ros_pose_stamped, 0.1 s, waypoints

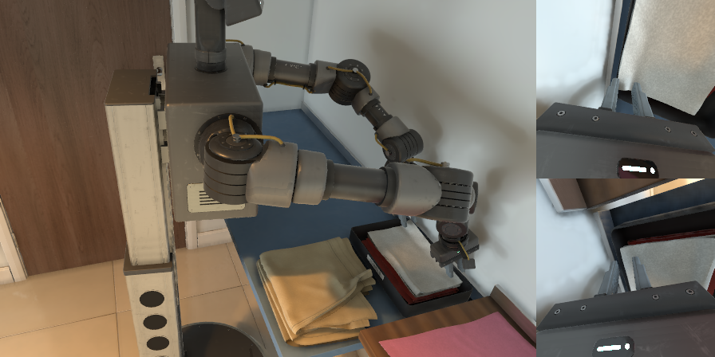R 683 -159 77, 36 6 -93, -92 -14 -36, 24. L 647 54 77, 36 5 -93, -92 -14 -36, 24. Base. Camera -6 -912 924, 17 81 -56, 98 -17 5
right_pose: {position: {x: 0.6830, y: -0.1588, z: 0.0769}, orientation: {x: -0.745, y: 0.642, z: -0.119, w: 0.139}}
right_gripper: {position: 0.0244}
left_pose: {position: {x: 0.6466, y: 0.0543, z: 0.0771}, orientation: {x: -0.744, y: 0.642, z: -0.120, w: 0.138}}
left_gripper: {position: 0.0237}
base: {forward: 0.0000, left: 0.0000, turn_left: 0.000}

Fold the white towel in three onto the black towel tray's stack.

right_pose: {position: {x: 0.6769, y: -0.1599, z: 0.0993}, orientation: {x: -0.742, y: 0.645, z: -0.119, w: 0.138}}
left_pose: {position: {x: 0.6409, y: 0.0538, z: 0.0990}, orientation: {x: -0.742, y: 0.646, z: -0.119, w: 0.133}}
left_gripper: {position: 0.0267}
